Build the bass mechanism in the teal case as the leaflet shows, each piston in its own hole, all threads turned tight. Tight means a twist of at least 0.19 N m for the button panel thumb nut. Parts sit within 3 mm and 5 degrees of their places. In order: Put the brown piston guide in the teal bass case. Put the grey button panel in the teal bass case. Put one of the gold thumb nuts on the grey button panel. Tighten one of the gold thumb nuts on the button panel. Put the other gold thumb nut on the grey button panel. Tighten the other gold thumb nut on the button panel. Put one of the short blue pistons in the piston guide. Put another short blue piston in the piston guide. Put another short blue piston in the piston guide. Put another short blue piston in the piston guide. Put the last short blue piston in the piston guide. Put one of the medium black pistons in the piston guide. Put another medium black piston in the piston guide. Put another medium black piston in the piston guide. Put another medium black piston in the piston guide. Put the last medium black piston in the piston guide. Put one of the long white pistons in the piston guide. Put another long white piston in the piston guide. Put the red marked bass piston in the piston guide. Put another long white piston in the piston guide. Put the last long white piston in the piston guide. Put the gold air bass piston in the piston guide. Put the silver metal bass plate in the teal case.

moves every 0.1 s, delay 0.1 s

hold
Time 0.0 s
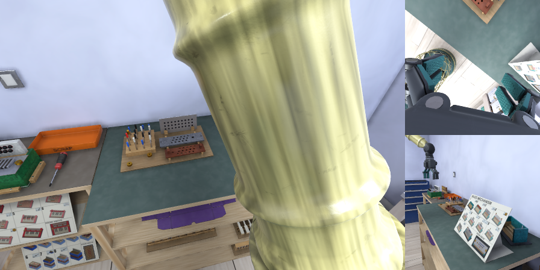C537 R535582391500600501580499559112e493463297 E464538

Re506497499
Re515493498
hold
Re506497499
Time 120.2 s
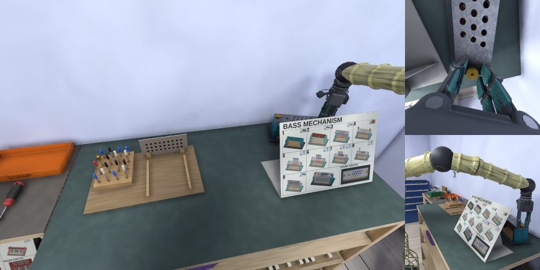C540 R653638449501600501519499598031e646549333 E495541

R499499500500449500500
R500500499500449500500
R499499500500449501500
R499499499500448500500e505507497
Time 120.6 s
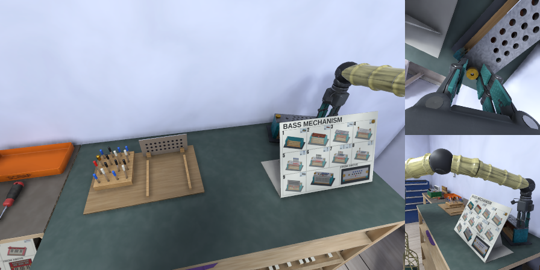C540 R653637450501600501444499583031e648552332 E495541

R499499499500453500480
R499499499500463500500
R499499500500476500500
R499499500500489500500
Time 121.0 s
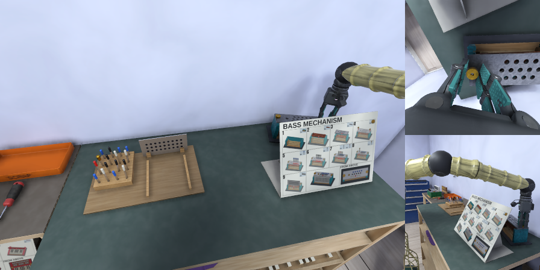C540 R653637450501600502407500538021e649554331 E495541

hold
hold
hold
hold
R499499500500512500500
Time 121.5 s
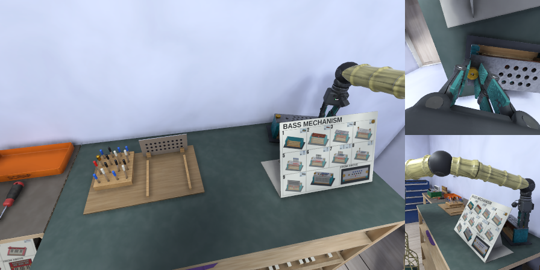C540 R653637450501600502404500528020e649554332 E495541

R499499500500525500500
R499499500500537500500e499499500
R499499500500546500500
R499499500500550500500
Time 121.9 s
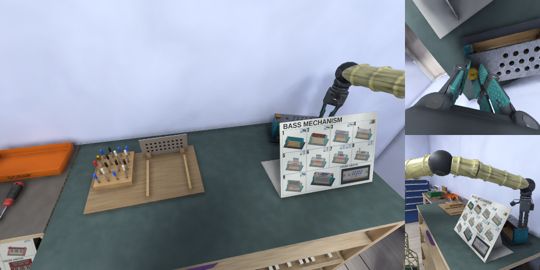C540 R653637450500600501432499573020e648553332 E495541

R499499500500551500500
R499499500500551499500e497495501
R499499500500551499500
R499499500500552500500
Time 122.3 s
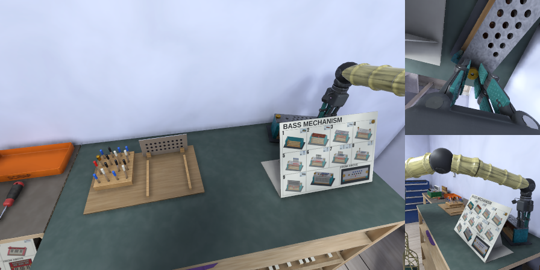C540 R653638450500600501503499600020e646550333 E495541

R499499500500552500500e496494501
R499499500500551499500
R499499500500551499500
R499499500500551500500e496494502
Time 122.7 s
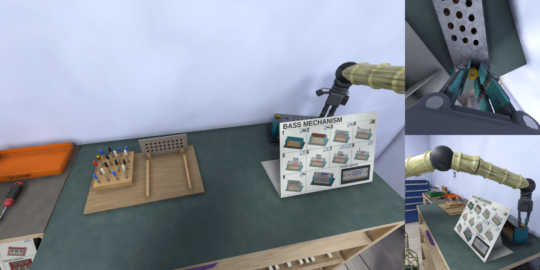C540 R653638450500600501566499575020e645548334 E495541

R499499500500552500500
R499499500500552500500e495494502
R498498500500551500500
R498498500500551500500
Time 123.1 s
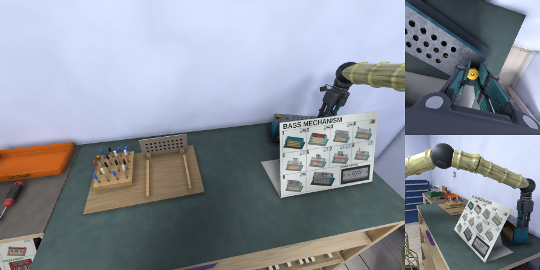C540 R653637450500600502600500497020e642544335 E495541

R498498500500552500500e495493503
R498498500500551500500
R498498500500552500500
R498498500500553500500
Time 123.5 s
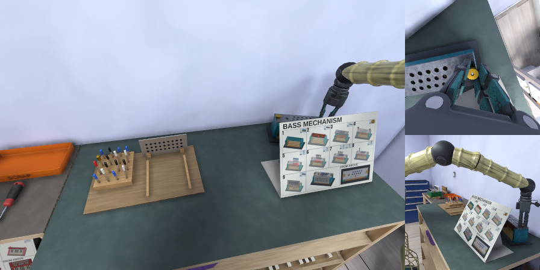C540 R653638449500600502568502427020e639540336 E495541

R498498501500554500500e491492504
R498498501500554500500
R498498501500554500500
R498498501500553500500e488491506
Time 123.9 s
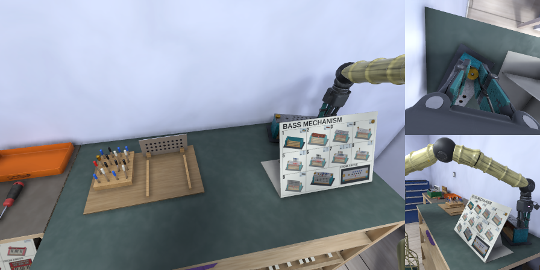C540 R653638449500600502493502400020e634536339 E495541

R498498501500554500500
R498498501500554500500
R498497501500554500500e486492506
R497497501500551500500
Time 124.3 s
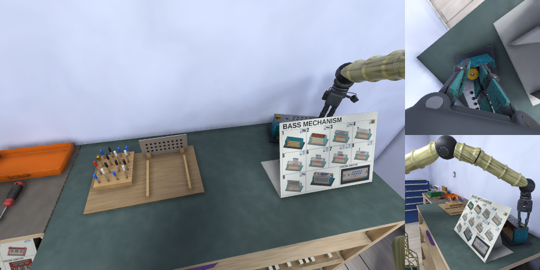C540 R654638449500600502422501438020e629533341 E495541

R498497501501540500500
R497497502501524500511
R498497502500500500500
R499498500500477499500e508503496
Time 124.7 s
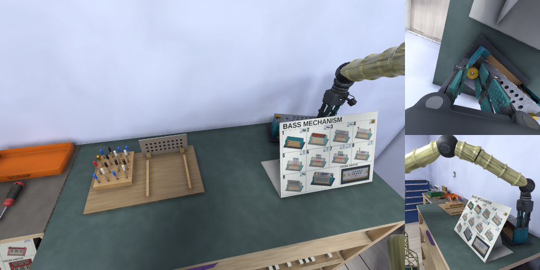C540 R653637450500600502405501468031e625531343 E495541

R500501499500460499500
R500500499500450500500
R500499499500446500500e516509493
R499499499500446500500
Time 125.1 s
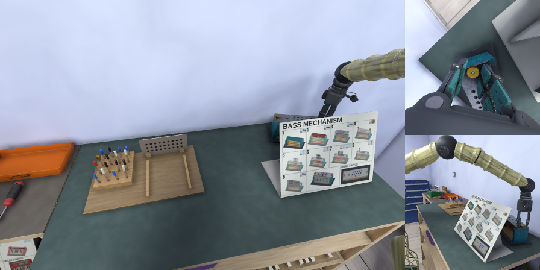C540 R653638450500600502440502420031e629533341 E495541

R499499499500447500500
R500500500500447500500e514512494
R499500500500446500500
R500500499500446500500
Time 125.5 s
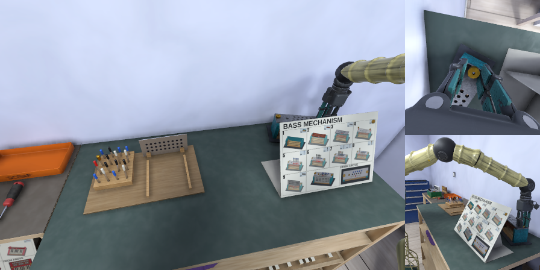C540 R653638450500600502527502404031e637538337 E495541

R499499499500446500500
R499499499500447500500e510510495
R499499499500448500500
R500500499500448500500
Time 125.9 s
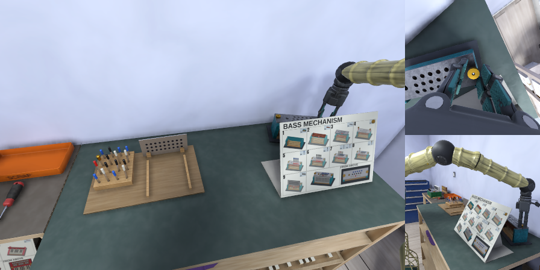C540 R653637450500600502589501454031e641542336 E495541

R499500500500449500500e507509497
R498499500500449500500
R499499499500449500500
R500500499500449500500e506509497
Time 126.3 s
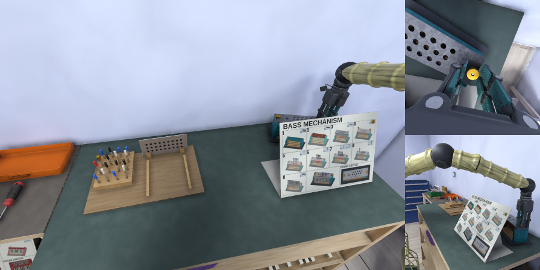C540 R653638450500600501595500530031e643546334 E495541

R499499500500449500500
R499499500500449500500
R499499499500448500500e505507498
R499500499500449500500
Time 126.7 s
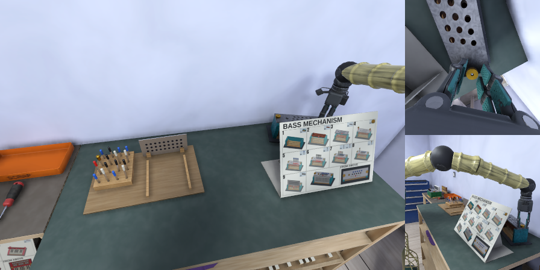C540 R653637450500600501546499589031e646549333 E495541

R500500499500449500500
R499499500500448500500e505507496
R499499500500449500500
R499499499500449500500
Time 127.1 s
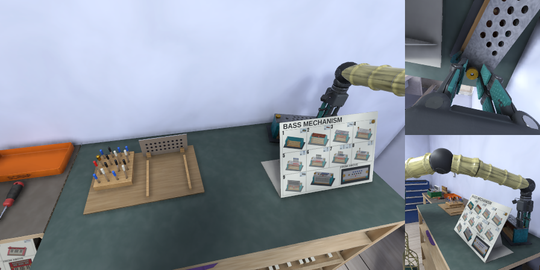C540 R653638450501600501470499595031e647552333 E495541

R499499499501449500500
R499499499501449500500e506507498
R500499500500453500480
R500500500500463500500
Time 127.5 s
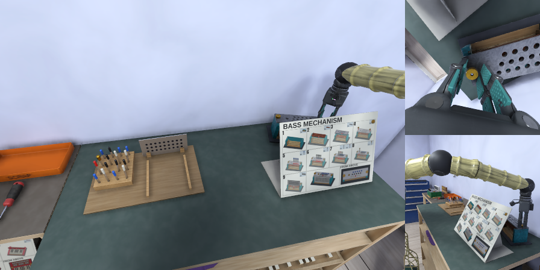C540 R653637450501600502417499556031e649553332 E495541

R499500500500476500500
R499499499500489500500
hold
hold
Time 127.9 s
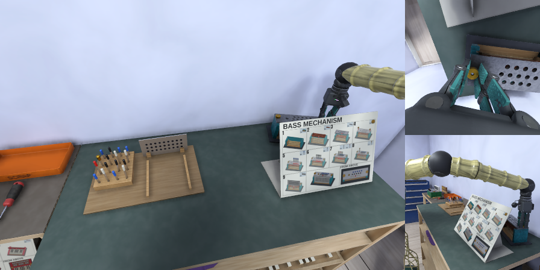C540 R653638450501600502404500529020e649554331 E495541

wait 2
R499499499500511500500
R499499499500524500500
R499499499500537500500e499499501
R499499499500547500500
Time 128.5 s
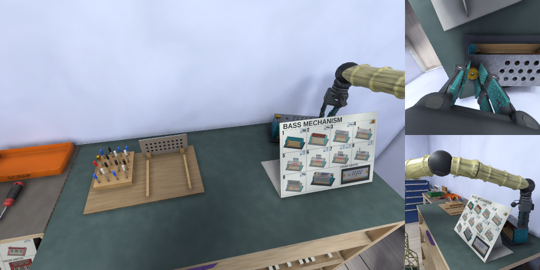C540 R654638450501600502414500551020e649553331 E495541

R499499499500551500500
R498499500500551500500e496495503
R498499500500551500500
R499499500500552500500
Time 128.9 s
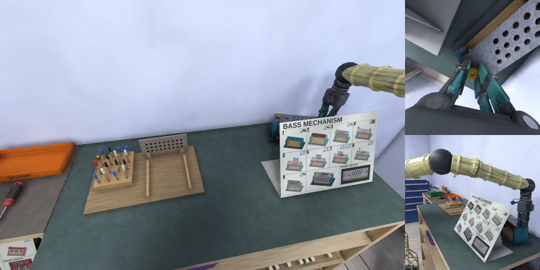C540 R654638450501600502464498593020e648552332 E495541

R499499500500552500500e496495502
R499499500500552500500
R499499500500551500500
R498498500500551500500e496494503
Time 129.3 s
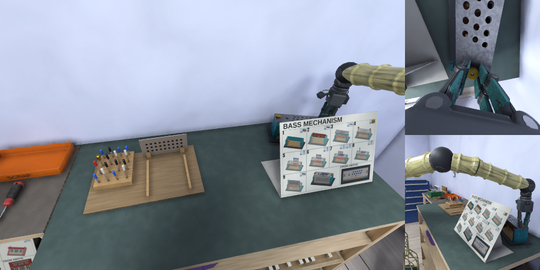C540 R654638450500600502541498591020e646549333 E495541

R498498500500551500500
R499498500500551500500
R499498500500552500500e495494503
R498498500500552500500
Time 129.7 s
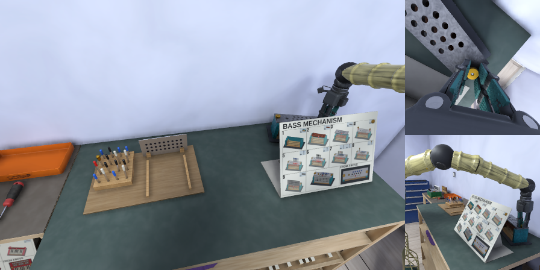C540 R654638450500600502596500527020e643545334 E495541

R498498500500551500500
R498498500500551500500e493492504
R498498501500551500500
R498498501500553500500e493494504
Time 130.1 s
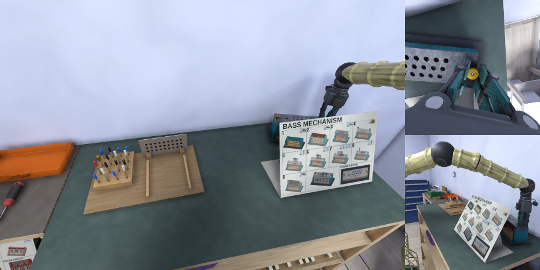C540 R653638449500600502591501459020e641543335 E495541

R498498501500553500500
R499498500500554500500
R498498501500554500500
R498498501500554500500e490492505
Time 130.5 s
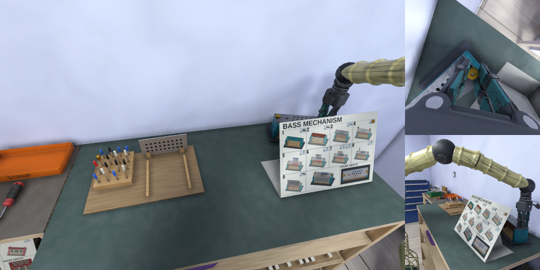C540 R654638449500600502523502403020e636538338 E495541

R498498501500553500500
R498497501500553500500
R498497501500554500500e486490506
R498497501501555499500
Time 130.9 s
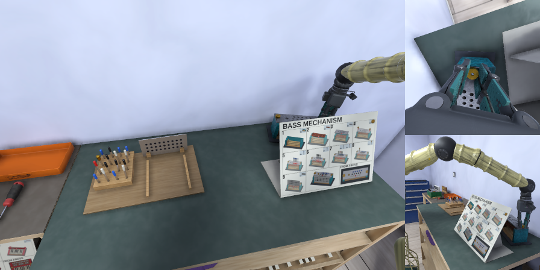C540 R653638449500600502454501411021e632535340 E495541

R498498501501549499500e487492507
R499499500500490500500
hold
hold
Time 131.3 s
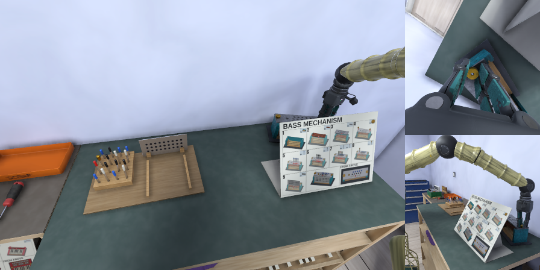C540 R654638449501600502424502435021e630533341 E495541

hold
hold
R499499500500499501514
hold
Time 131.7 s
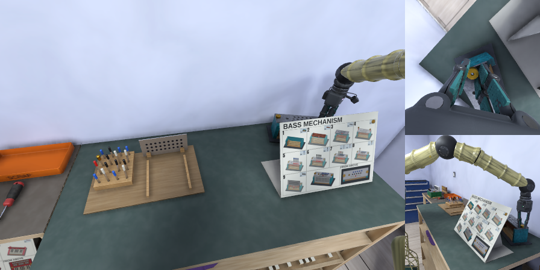C540 R654638449500600502428502431021e630533341 E495541

hold
hold
hold
hold
hold
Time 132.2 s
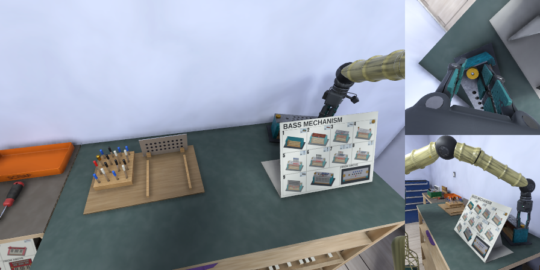C540 R654638449500600502428501430035e630534341 E495541

hold
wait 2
R498492499
R494485498500498499500
R481481497500494499500
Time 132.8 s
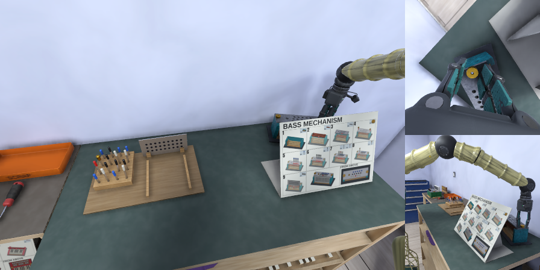C540 R653636449500600502428501430035e630533340 E495541

R467482495500491500500
R453488492500486500500e493476493
R443494490499482500497e491478494
R437498490499481500500e487480497
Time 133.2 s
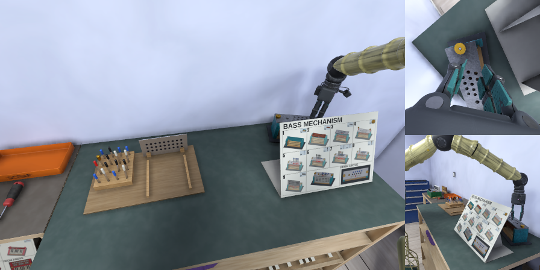C540 R637630446500600502442502419035e628523337 E495541

R436499491500480500500e485481499
R436499490500480500500e485484501
R437498490499481500500e484486502
R437499490499481500500e482488504
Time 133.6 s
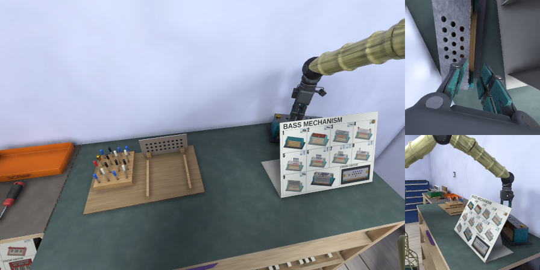C540 R610630441501600502469502405032e621515337 E495541

R437500490499480501497e481490505
R436500490499480501500e480491505
R437498490500481500500e480492506
R436498490500481500500e478494507
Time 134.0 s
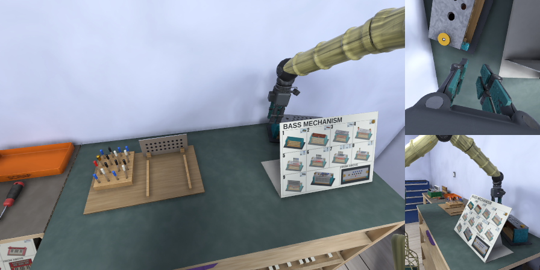C540 R578630436501600502502502400029e610509339 E495541

R437499490499481501500e477495508
R437500490499480501500e476497509
R437500490500480500497e475498509
R437500489500480500500e473499509
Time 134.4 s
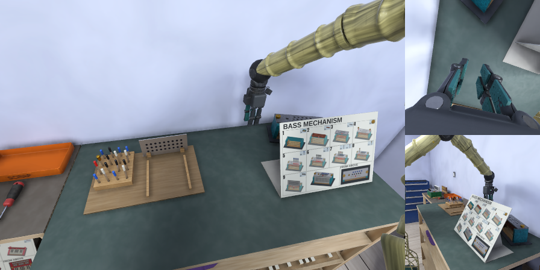C540 R551630431501600502532501405029e598507343 E495541

R437498490500481501496e472499510
R437498490500481501500e471500510
R437499490500480500500e470503511
R438500490499480500500e469505511
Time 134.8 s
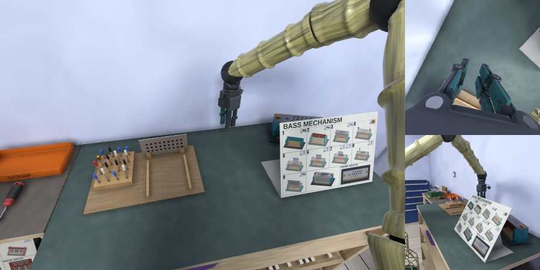C540 R527629427501600502555501417025e588506346 E495541

R437500490499481500500e468506511
R437500490500481501500e467507510
R437500490500480501497e466508509
R437499490500481500500e465509509
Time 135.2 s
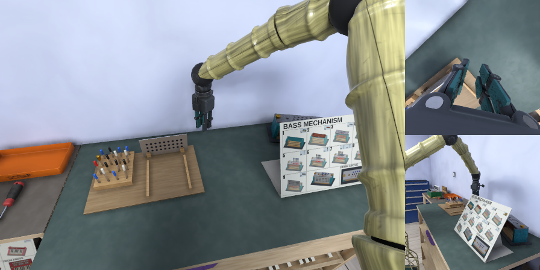C540 R496629422501600502580500440023e569509352 E495541

R437499490500481500500e464510509
R437500490500481501500e463511508
R438500490500480501500e462512506
R438499490500480500500e460515506
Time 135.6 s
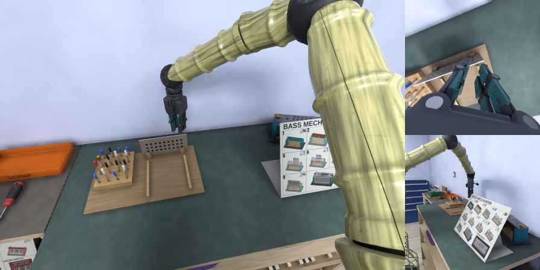C540 R472629418501600502593500462022e557513354 E495541

R437499490500481500496e459517505
R437500490500481501500e458517503
R437500490500480501496e457519502
R438500490500480500500e456520500
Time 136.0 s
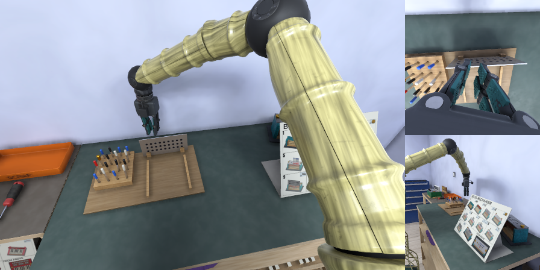C540 R440629412501600502600499496018e533522356 E495541

R440502490500481500500e456522499
R448506491500484501500e462522498
R461511493501488501500e470519498
R477513496501493501500e481516500
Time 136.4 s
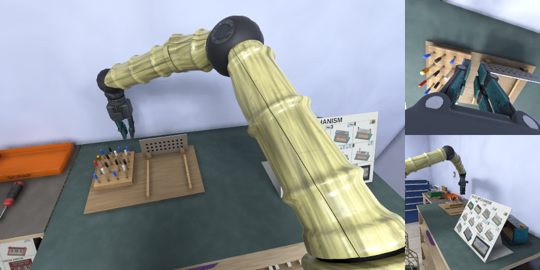C540 R418631408501600502598498520018e516532355 E495541

R490512498
R497507500500499500500
R500502500
hold
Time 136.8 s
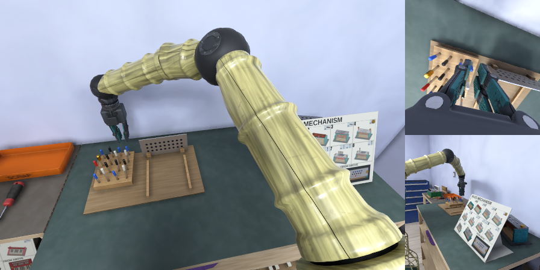C540 R415635408502600502597498523018e513535355 E495541

hold
hold
hold
R501500500
R501500501
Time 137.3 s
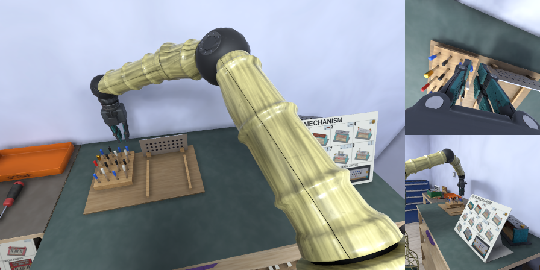C540 R415635408501600502597498523018e513535355 E495541

hold
hold
hold
R500505499
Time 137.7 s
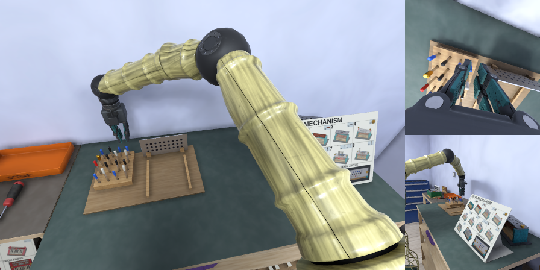C540 R415635408501600502597498523018e514535355 E495541

R500511499501501501500
R500517500
R501519500
R500516500
